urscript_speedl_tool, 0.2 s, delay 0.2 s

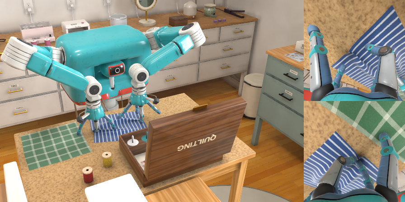R -237 782 1103, 1 100 1, -25 -1 97, 0, tips 0 -2 121, 76 0 122, 0 12 121, -75 0 122. L -57 767 1190, -1 100 1, 24 1 -97, 70, tips 0 42 123, 92 0 112, 0 -41 123, -92 0 112. Base. Camera 794, 0 50 87, 100 0 0

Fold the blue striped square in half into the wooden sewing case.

speedl(in_tool([0.000, 0.000, 0.000, 0.00, 0.00, 0.00]), a=5) # right
rq_move(255) # right
set_thumb([0.000, 0.000, 0.000]) # right
set_index([0.000, 0.000, 0.000]) # right
set_middle([0.000, 0.000, 0.000]) # right
set_ring([0.000, 0.000, 0.000]) # right
speedl(in_tool([-0.003, 0.003, 0.036, 0.00, 0.00, 0.00]), a=5) # left
rq_move(114) # left
set_thumb([0.000, 0.000, 0.000]) # left
set_index([0.000, 0.000, 0.000]) # left
set_middle([0.000, 0.000, 0.000]) # left
set_ring([0.000, 0.000, 0.000]) # left
set_base([0.000, 0.000, 0.00])
